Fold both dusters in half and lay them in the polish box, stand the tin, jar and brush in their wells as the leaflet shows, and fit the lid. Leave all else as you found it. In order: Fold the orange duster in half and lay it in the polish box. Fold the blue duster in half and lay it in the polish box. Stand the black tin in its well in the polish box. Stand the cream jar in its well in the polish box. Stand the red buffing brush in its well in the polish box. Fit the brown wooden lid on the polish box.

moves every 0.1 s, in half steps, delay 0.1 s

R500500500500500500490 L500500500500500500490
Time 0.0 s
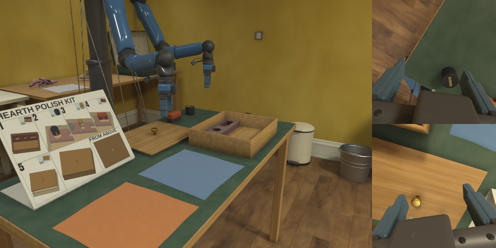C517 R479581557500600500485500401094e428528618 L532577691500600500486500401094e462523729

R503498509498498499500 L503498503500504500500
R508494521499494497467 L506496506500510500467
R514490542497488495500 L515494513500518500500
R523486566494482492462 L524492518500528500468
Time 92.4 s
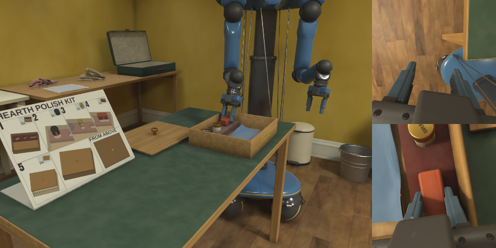C517 R551605604476590464416500554035e569561704 L667598618486598486431500573060e676561703

R500506500
hold
hold
R500502500500500500511
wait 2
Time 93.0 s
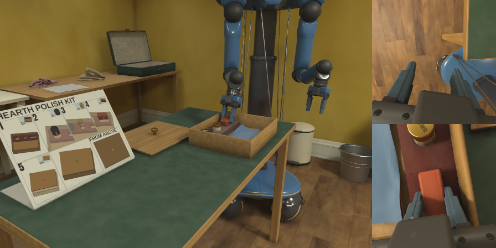C517 R551606603477590464415500553035e569561704 L667598618486598486431500573060e676561703

hold
hold
hold
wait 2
R500486500
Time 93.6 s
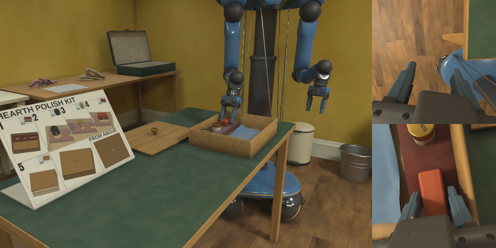C517 R551606603477590463415500553046e569561704 L667598618486598486431500573060e676561703

R498468499
R492450499
R480440498500498500504
R459442491
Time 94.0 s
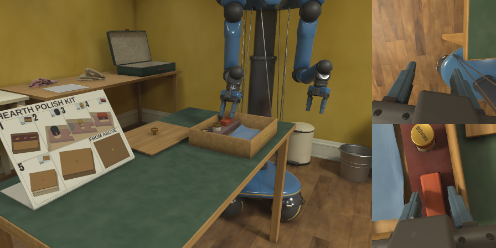C517 R550598603477590463415500553046e569561703 L667598618486598486431500573060e676561703

R435454488498496499508
R409474484498492499500
R391494480500490500503
R383504478497490501500
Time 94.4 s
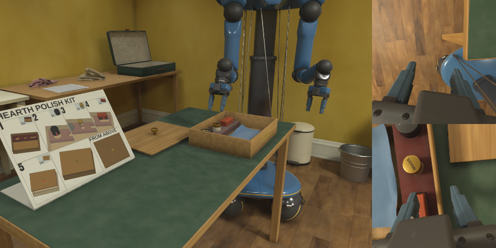C517 R533590600479590461413501549058e567561698 L667598618486598486431500573060e676561703

R381508477497492501500
R382510475499492502500
R383512473499490504500
R384516469497490503500
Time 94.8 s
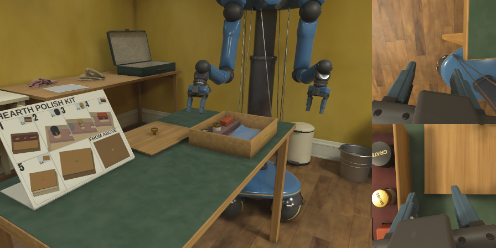C517 R507592595482589459409501542057e559559687 L667598618486598486431500573060e676561703

R385520466497490501500
R386522462497490501500
R391524461497492501500
R405524463499492502500
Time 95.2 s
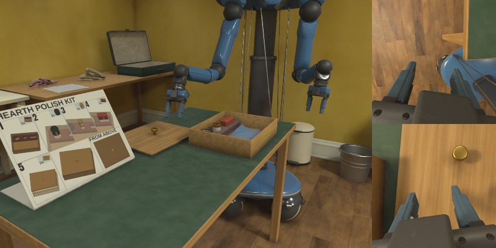C517 R481597587484588456406501535057e544553676 L667598618486598486431500573060e676561703

R420522468499492502500
R445516476
R467510485497498501500
R485504493
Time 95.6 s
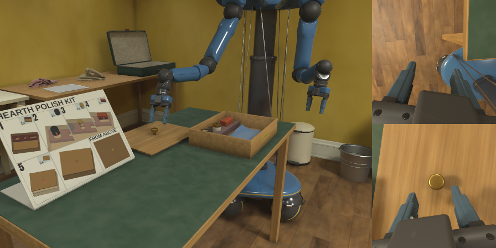C517 R465601581486588455405501531057e530542666 L667598618486598486431500573060e676561703

R497500497
hold
hold
R500508494
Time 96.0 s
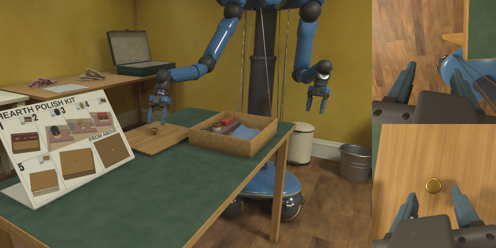C517 R464601581486588454405500530057e528541664 L667598618486598486431500573060e676561703

R497516489
R495528482502498501500
R493534475
R494528479
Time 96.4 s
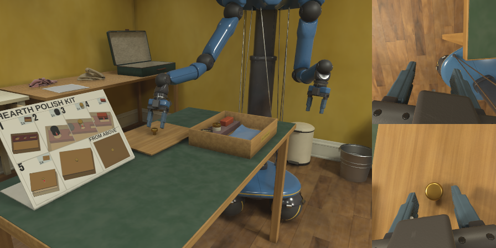C517 R463606577486588455404500530057e526537661 L667598618486598486431500573060e676561703

R496520486
hold
hold
hold
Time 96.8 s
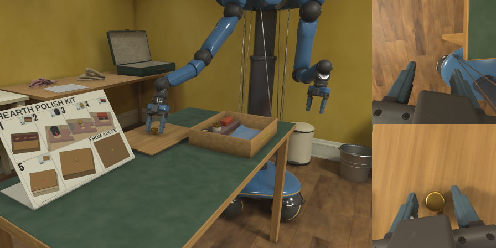C517 R462610575486588455404500530057e522531656 L667598617486598486431500573060e676561703

R500500500500500500462
R500500500
hold
hold
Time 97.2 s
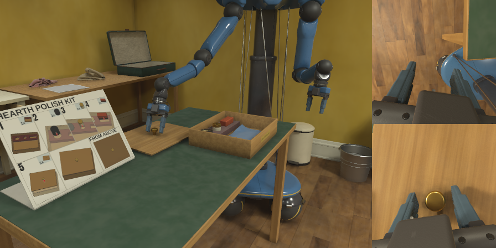C517 R462610575486588455404500530057e522531656 L667598618486598486431500573060e676561703

hold
hold
hold
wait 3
R502488501
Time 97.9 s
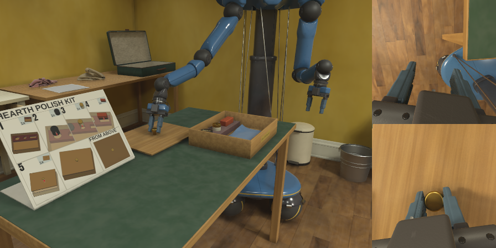C517 R462610575486588455404500530031e522531657 L667598618486598486431500573060e676561703

R502474501
R498450499
R500432500
R511420499
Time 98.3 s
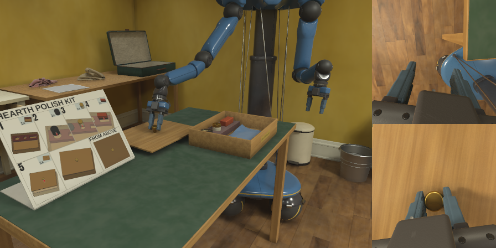C517 R463605575486588455404500529031e524534658 L667598617486598486431500573060e676561703

R527420500
R549434497
R573450494498498499500
R597466493
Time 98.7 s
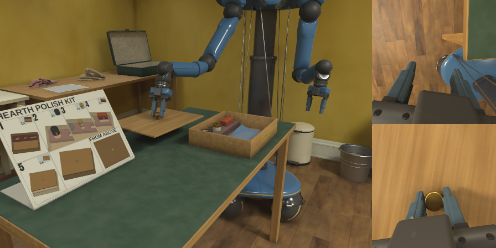C517 R468589575486588455405500530031e529539661 L667598618486598486431500573060e676561703

R612476492
R620482492499496502500
R622486493
R621490495498496499500
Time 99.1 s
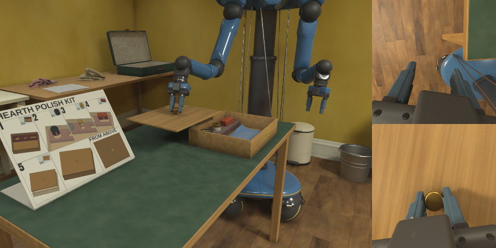C517 R491584573486588455404500529031e542548666 L667598617486598486431500573060e676561703

R622492493
R622494493501496498500
R619494494
R621496495500496500500
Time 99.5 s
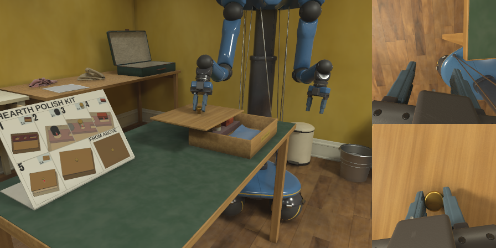C517 R518583571487588454404500527031e554553670 L667598617486598486431500573060e676561703

R619498494
R613502496498496499500
R600506496
R576514497
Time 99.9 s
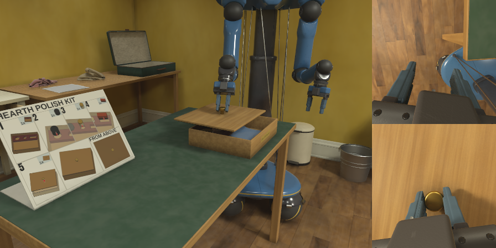C517 R544583570488588454403500525031e563555673 L667598617486598486431500573060e676561703

R553520498
R527518500
R510514501
R502506501
